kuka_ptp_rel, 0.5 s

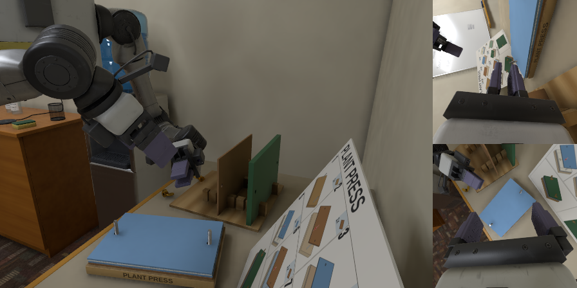R joints 62 17 -62 85 -97 73 -34, 560 45 245, -3 62 -78, 100 2 -2, 94. L joints -9 19 -6 113 71 -38 19, 456 175 106, 71 -67 -23, 5 37 -93, 15. Torso joints 412. Base. Camera 959 -150 392, -72 62 -32, 65 76 0

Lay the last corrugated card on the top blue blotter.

L: PTP_REL {A1 8.51, A2 17.55, A3 -2.14, A4 6.25, A5 3.64, A6 -17.57, A7 -8.08}
